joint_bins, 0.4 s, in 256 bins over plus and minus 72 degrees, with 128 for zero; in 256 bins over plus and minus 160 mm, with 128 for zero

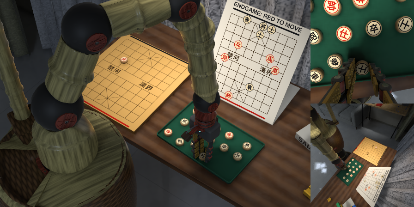R joints 3 28 52 91 0 8 -16, 468 -25 26, 0 0 -100, 22 -98 0, 28. Torso joints 363. Base. Camera -164 -852 1449, 32 58 -75, 86 -51 -3

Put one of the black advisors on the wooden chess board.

128 127 128 128 128 128 128 0 128 128 128 128
